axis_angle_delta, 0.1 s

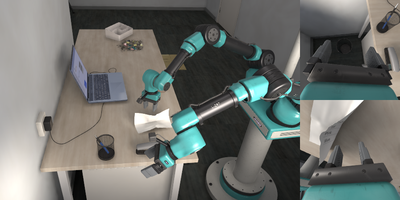R 751 -32 77, 0 1 -100, 80 -61 0, 46. L 860 491 210, 76 -14 -64, -27 -95 -12, 94. Camera 1002 1141 965, -17 -80 -57, -98 17 4

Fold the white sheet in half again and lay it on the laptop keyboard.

right position: -0.1 0.7 0.0; rotation: -0.02 -0.02 1.00 19.7
left position: 0.0 0.0 0.0
